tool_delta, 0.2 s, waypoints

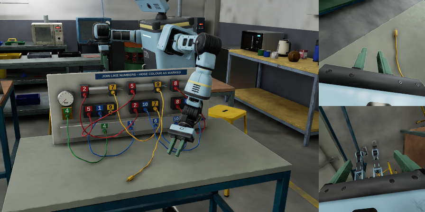R -345 343 1946, -1 100 0, -32 0 95, 110. L 69 584 1191, -40 65 -65, -85 0 53, 29. Base. Camera 671, 0 30 95, 100 -1 0

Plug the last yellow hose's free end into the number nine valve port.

R506500502500499500500 L501503503501499501500 B545499501
